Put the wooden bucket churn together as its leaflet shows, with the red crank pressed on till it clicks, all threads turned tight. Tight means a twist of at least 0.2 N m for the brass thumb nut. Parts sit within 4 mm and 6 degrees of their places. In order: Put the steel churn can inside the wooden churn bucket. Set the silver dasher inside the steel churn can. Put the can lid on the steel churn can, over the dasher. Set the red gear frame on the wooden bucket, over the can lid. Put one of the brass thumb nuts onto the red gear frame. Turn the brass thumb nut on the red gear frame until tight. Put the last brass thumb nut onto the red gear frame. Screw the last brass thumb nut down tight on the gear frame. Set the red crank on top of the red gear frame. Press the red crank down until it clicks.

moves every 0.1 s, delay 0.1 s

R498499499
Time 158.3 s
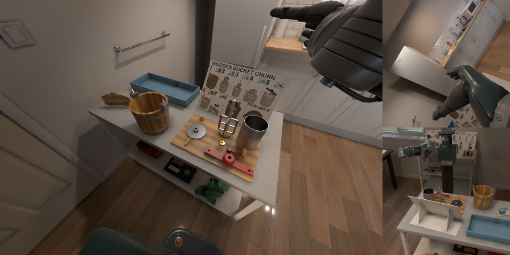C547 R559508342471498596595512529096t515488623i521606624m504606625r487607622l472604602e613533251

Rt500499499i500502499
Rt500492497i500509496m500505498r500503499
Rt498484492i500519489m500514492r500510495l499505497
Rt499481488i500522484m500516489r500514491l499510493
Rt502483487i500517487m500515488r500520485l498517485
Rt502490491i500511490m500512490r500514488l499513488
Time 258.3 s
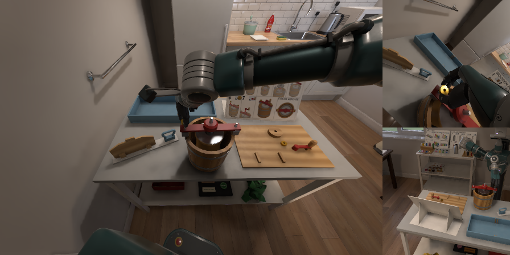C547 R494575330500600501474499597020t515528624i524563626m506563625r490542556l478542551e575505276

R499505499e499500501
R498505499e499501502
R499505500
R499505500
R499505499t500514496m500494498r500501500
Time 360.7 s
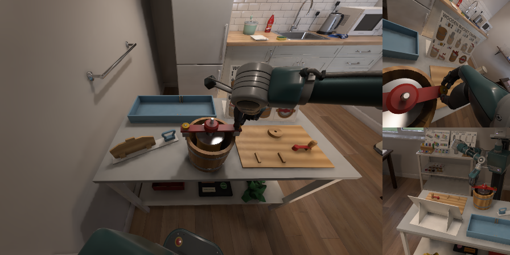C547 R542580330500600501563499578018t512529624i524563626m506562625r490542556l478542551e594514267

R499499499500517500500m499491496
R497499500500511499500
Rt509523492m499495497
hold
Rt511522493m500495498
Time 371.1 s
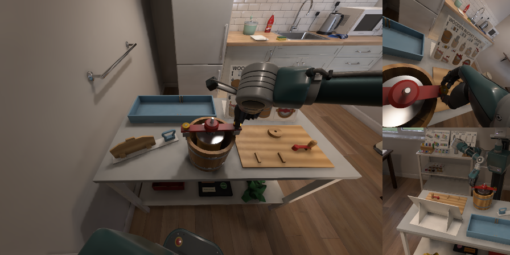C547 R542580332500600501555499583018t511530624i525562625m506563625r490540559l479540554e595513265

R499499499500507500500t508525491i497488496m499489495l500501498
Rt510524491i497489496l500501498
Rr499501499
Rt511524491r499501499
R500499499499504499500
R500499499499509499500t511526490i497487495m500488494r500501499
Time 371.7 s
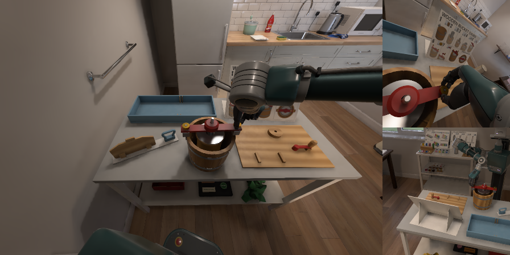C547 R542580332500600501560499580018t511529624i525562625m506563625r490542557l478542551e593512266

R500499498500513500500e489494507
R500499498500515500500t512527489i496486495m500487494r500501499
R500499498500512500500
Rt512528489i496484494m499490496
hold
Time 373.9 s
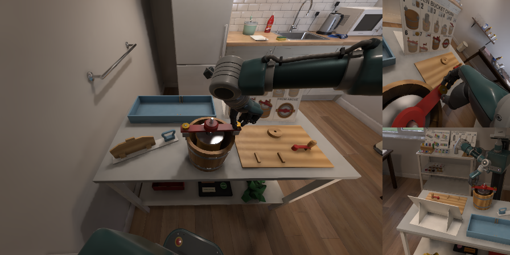C547 R542580332501600500590499544019t509529623i524563625m506562624r490543556l478542551e583510274

R497499501t501499500i500502500m500501500
R498499500500501500500t502499500i500502500m500501500
R498500500t502496500i500505500m500504500r500500501
Rt504490500i500510500m500512500r500498503l500500503
Rt505488500i499511500m501516500r500498506l500499504
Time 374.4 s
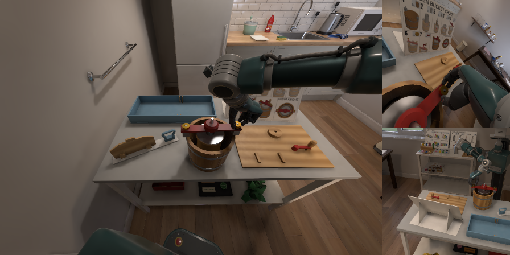C547 R541580332501600500590500543027t510525624i525568625m506566625r490542556l478542551e583510274

Rt504492501m501510501r500499504l501497504
Rt502497501r500500503l501498504
Rm500499500r500500502l500500503
Rr500500502l500500503
Rr500500502
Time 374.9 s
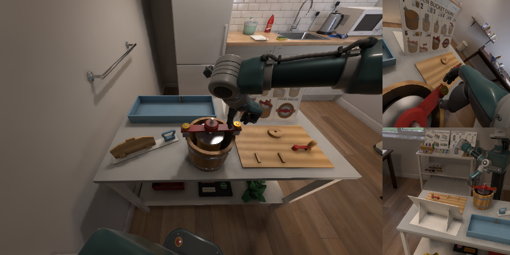C547 R542580332501600500590500544047t514516625i524577625m506578625r490541563l478540558e583510274

R499499499r500500502
Rr500500502l501500501
R499498499r500500502
R498489499501500500500
R499477499503499499500
R503471499507495497500
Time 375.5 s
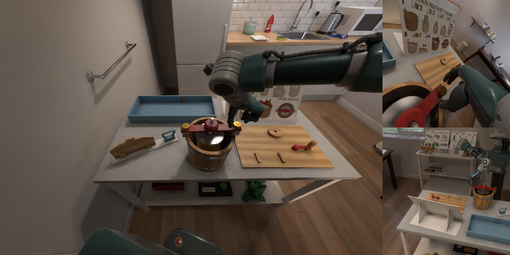C547 R542575332501600502590498544047t514516625i524577625m506577625r490541566l479539559e583508272

R508471499510492494500
R517481499512490492500
R524493500513490491500e519497478
R528504500513491491500e521502479
R527509500513491490500
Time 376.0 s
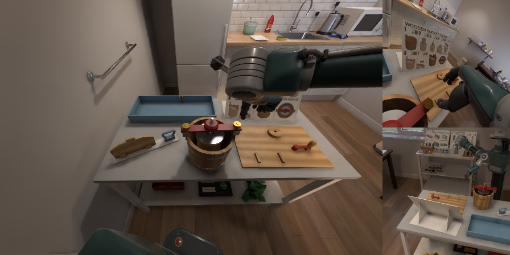C547 R551567333512597522581478555046t514516625i524577625m506577625r490541566l479539560e589505263

R525513499513491490500
R524515499513491489500
R525517500513492488500
R525518500512492488500
R530522501507490488500e530534485
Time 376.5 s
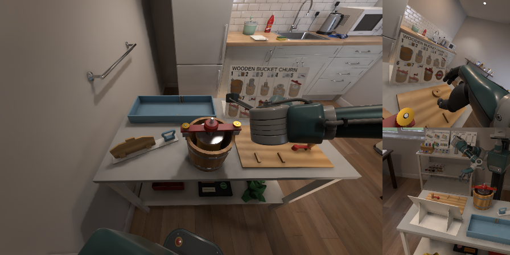C547 R566575334525585546564450558046t514516625i524577625m506577625r490541566l479539560e599510256

R537526502501489488500e540549474
R543529503497488488500e540553463
R544529503496488488500e533551458
R541526503493488489500e525542457
R537522504489489492500e517530461
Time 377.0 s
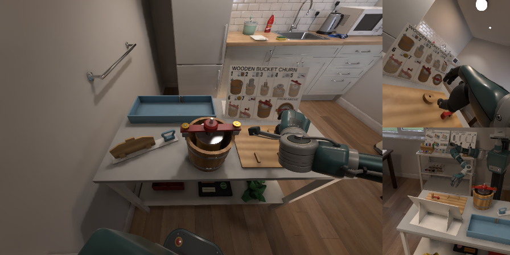C547 R590591336533580550536441572046t514516625i524577625m506577625r490541566l479539560e619537237

R532518505486490496500e510520470
R528516505485492498500e506515480
R526514504484492499500e503507487
R525514504483492500500e502500491
R525513504484491501500e500500498
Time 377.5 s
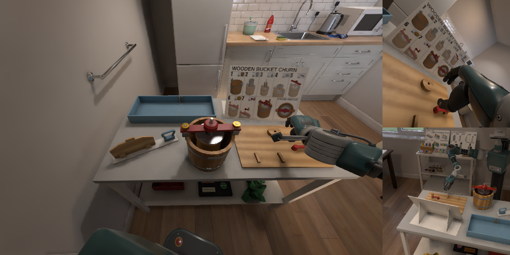C547 R606601337530591530520464591046t514516625i524577625m506577625r490541566l479539560e621543228

R524513504484491502500e500499501
R524513503485491502500e499500506
R523513503485491502500e498499510
R522513503487492502500e498499511
R519511503489492502500e497497514
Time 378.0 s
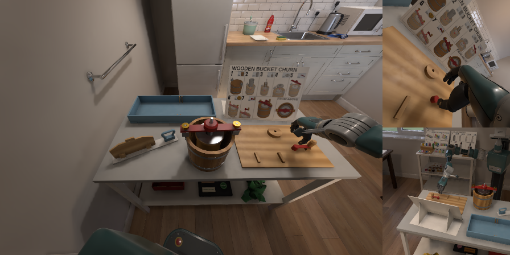C547 R619609339523597508505491599046t514516625i524577625m506577625r490541566l479539560e621542232

R517510502492494501500
R515508501495497501500
R509506500
R502502500499499500500
hold
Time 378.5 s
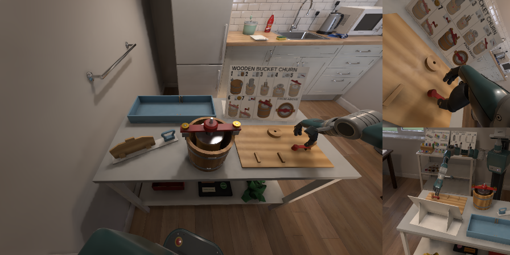C547 R626613339521598500500500600046t514516625i524577625m506577625r490541566l479539560e620542236

hold
R499499499
R499499499
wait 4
R499499499
hold
hold
R499509498t501502500i500498500m500499500
R499519496t501504499
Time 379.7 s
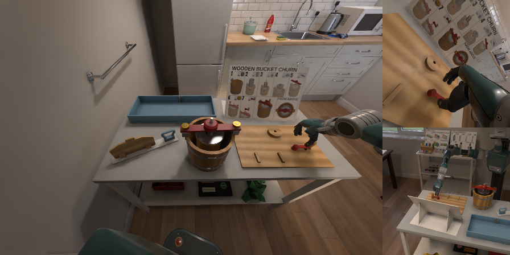C547 R626614339521598500499500600046t515516625i524577625m506577625r490541566l479539560e620543236

R499524496t501511498i500495499m500496499r500500498l500500498
R498522498t500502500i500499500m500499500r500499500l500499500e501514503
R498520499t500498500r500500501e501515502
R499516499l500500501e500509503
R499508499t500497500e500505501
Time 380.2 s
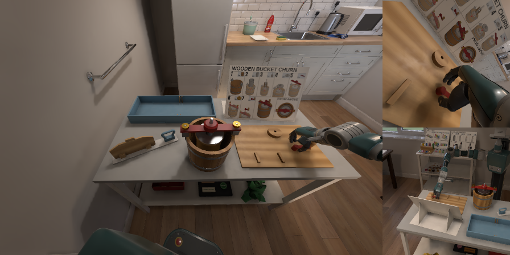C547 R626626338521598500499500600041t515519624i524575625m506576625r490540566l479539559e620549237

Re500503501
hold
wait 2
Rt500502500i500497500m500498500
Rt500504500i500495500m500496500
Ri500495500
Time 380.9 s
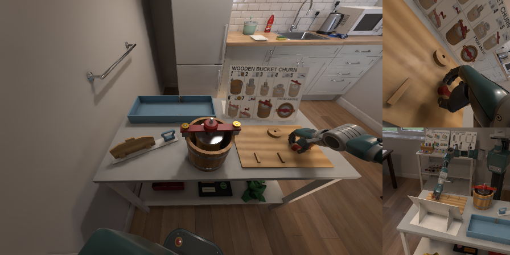C547 R626626338521598500499500600040t515519624i524574625m506575625r490540566l479539560e620549237

Rt500504500i500495500m500496500
Rt500503500i500495500m500496500
Rt500503500i500495500m500496500
Rt500503500i500495500m500496500
Rt500503500i500495500m500496500
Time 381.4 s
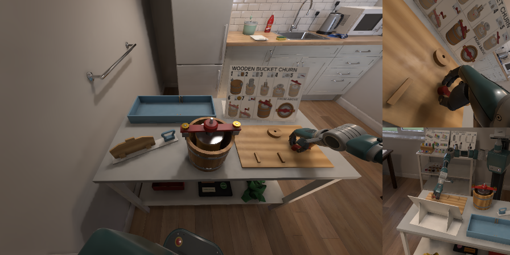C547 R626626338521598500499500600027t515525624i524565625m506568625r490540566l479539560e620549237

Rt500503500i500495500m500496500
Rt500503500i500495500m500496500
Rt500504500i500495500m500496500
Rt500499500i500500499m500496500
Ri500500499m500496500
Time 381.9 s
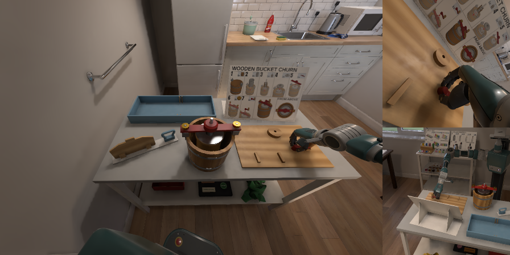C547 R626626338521598500499500600019t515527624i524560626m506562625r490540566l479539560e620549237

Rt500501500i500498499m500501500
Rt501513497i499492498m500497498r500500498l500500499
Rt501522494i498488497m499492496r500500497l501500497
Rt501515496i498492498m500494498
Rt501516495i498491497m500493497r500500497l501501497
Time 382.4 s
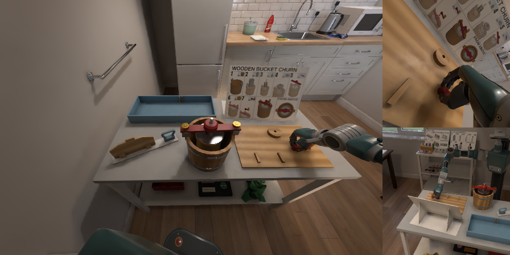C547 R626626338521598500499500600016t515529624i524559625m506561625r490540564l479539557e620549237

R499497499t502519494i498489496m500492496r500500497l501500497
R499485499t502520494m499491496
R497469499t502521494i498488496r500500497l500500498
R489457498t503522493m499490496l500500498
R480454498500500499500t503524491i497487495m500489495r500501497l500500498e499482494
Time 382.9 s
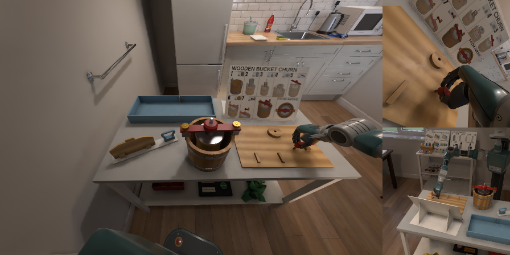C547 R625618338521598500499500600015t515529624i525558625m506561625r490540560l479540554e621547235

R470457497500499499500t503526490i496486494m500487494r500501497l500501498
R462461496t504527489m500486493
R458467495499499499500r499501498
R455471495l500501499
R453474495i498485494r499501499
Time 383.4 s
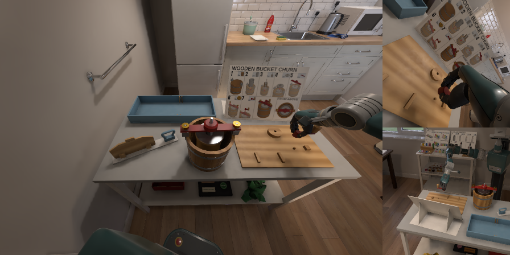C547 R605596336522597500498500600014t515530624i523558625m506561625r490542557l479541551e620538233

R452475495500500499500e494483510
R451476495500499499500e493481512
R451476494500499499500e492482513
R452476494e490483516
R452476494499499499500e488481518
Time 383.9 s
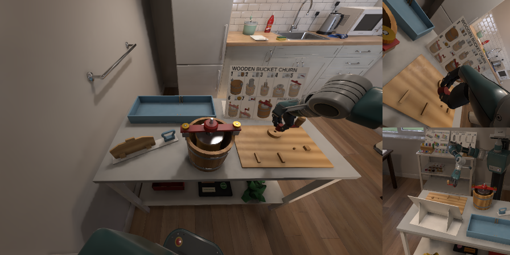C547 R579583333524597501497499600014t516530624i525557625m507562625r490542556l478541551e616529240

R451477495e485479520
R451477495500499499500e483478521
R452476494e481478521
R452475494e479477520
R451477495500499499500e475477521
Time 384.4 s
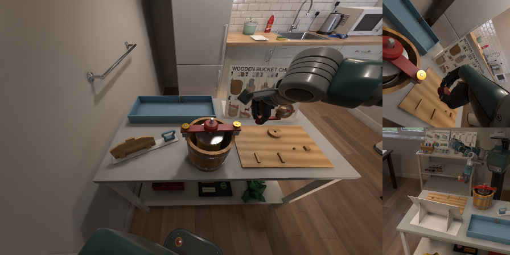C547 R554571330525597501496500600014t516530624i525557625m507562625r490542556l478541551e606516251

R451478495e473477521
R452479495e472478520
R454482494e471481519
R458489495500499499500e472485518
R463497496e475489517
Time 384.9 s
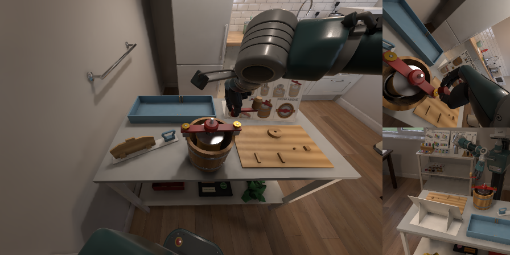C547 R532561328526597502495500600014t516530624i525557625m507561625r490542556l478541551e594506260

R474507497e482495514
R485513497
R493510498
hold
hold
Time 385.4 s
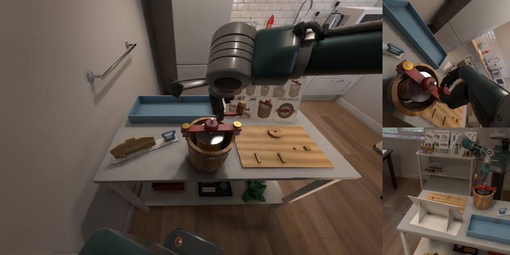C547 R522565327526597502494500600014t516530624i525557625m507562625r490542556l478541551e585504266

Rt504526490i495485493r500501499
hold
hold
hold
R493501504
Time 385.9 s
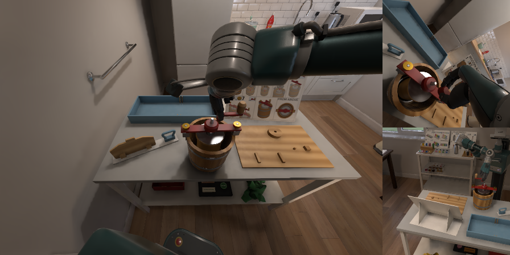C547 R522565327526597502494500600014t516530624i523558625m507561625r490543556l478541551e585504266

R487503508500500501500
R485505508
R489504506500500501500
R494502502
R498500500
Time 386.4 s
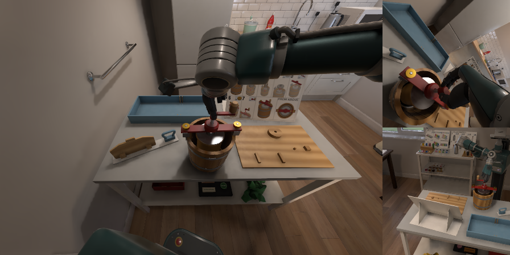C547 R517567330524597501494500600014t516530624i523558625m507561625r490543556l478541551e582505270

hold
hold
Rt502526490i497485494m499487494
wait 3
R499501500
R499502500
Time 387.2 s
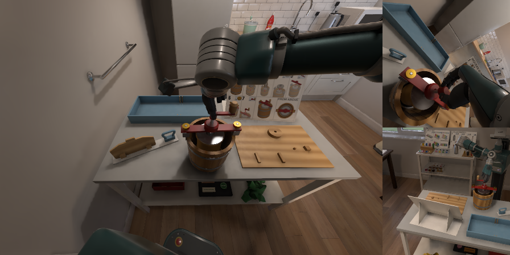C547 R517567331524597502494500600014t516530624i523558625m506561625r490543556l478541551e582505271

R498504500
R498504499
R498505499
R499505499
R499505499t501526490
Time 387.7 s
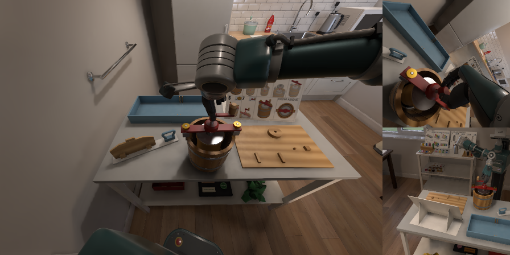C547 R517570331524597502494500600014t516530624i523558625m506561625r490543556l478541551e582506272

R499504499
R499504499
R498505500
R498505500
R499505499
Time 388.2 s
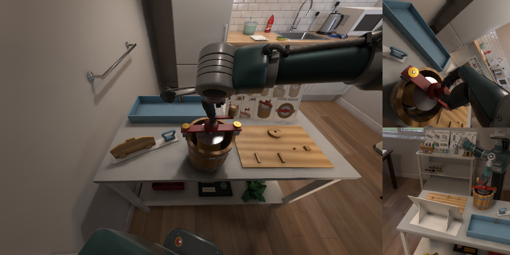C547 R517572331524597502494500600014t515530624i523558625m506561625r490543556l478541551e582507272

R499499499
R499499499
hold
hold
hold
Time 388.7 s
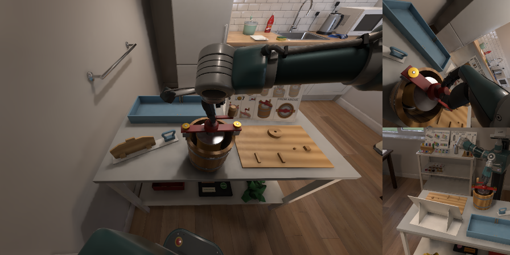C547 R517572331524597502494500600014t515530624i523558625m506561625r490543556l478541551e582507273

hold
R499500499t503530488i497483493m499484492
R499502499t504533486i497482492m499483491
R499505499
R499507499t504533485
R500508499i498482492
R500510499
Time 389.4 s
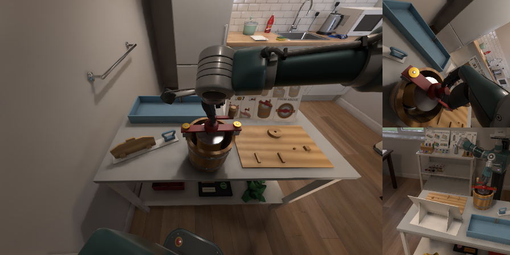C547 R517572331524597502494499600013t514531624i522557625m504561624r490543556l478541551e582508273

R500512499
R500513499i496487494m501482491
R501512500t502531487i496491496m501481491
R502513499
R502513499t503531486m500482492
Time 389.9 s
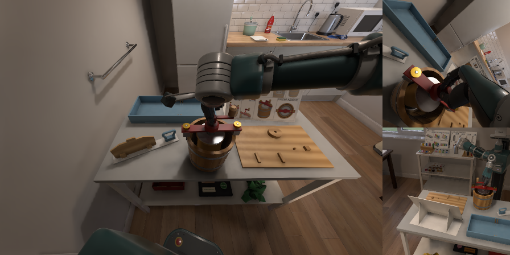C547 R517575331524597502493499600007t516533623i523549622m505563625r490543556l478541551e582509275

R503514499
R500500501500500500500
Rt500526487i499494497m500479491
R501499500
Ri498487494
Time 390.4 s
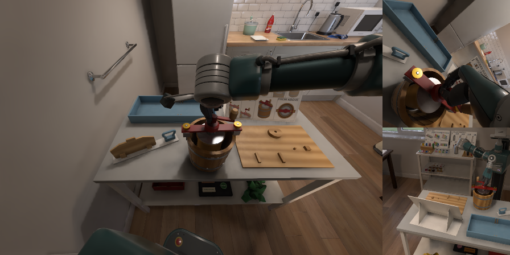C547 R516575331524597503493499600000t522544620i523551623m505558624r490543556l478541551e582509274

Rt497521489m500484493
Rt497521489m500484492
R500499498t497522489i491486494m500483492
Ri491484494
Ri493481492
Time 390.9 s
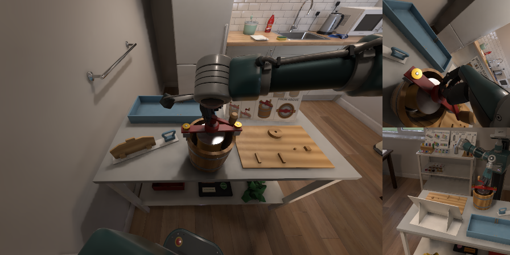C547 R516575331524597503493499600000t523547619i526554625m503556624r490543556l478541551e582509274

R501500497500500500500i500477490m499483491
Rt499520488
R502500496t499520489m498484492
Rt496507495i498489495m497492495r500499502l500499501
R503500495t494485503i500507500m499506500r500499503l500499503
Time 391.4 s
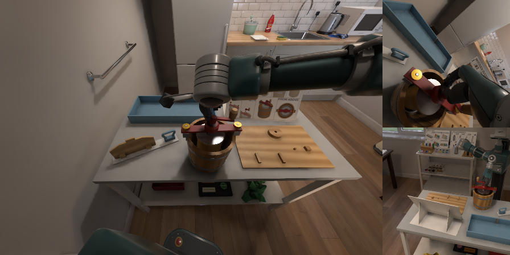C547 R516575331523597503493499600000t521549619i524555626m507555624r490543556l478541551e582509274

Rt494471504i500518500m500518501r500499506l500499505
Rt493469505i500517501m500519501r500499505l501499505
R503500498500501499500t492470504i500514500m499516501
Rt497488501i500505500m500505500r500500502
Rt500499500r500500502l500500502
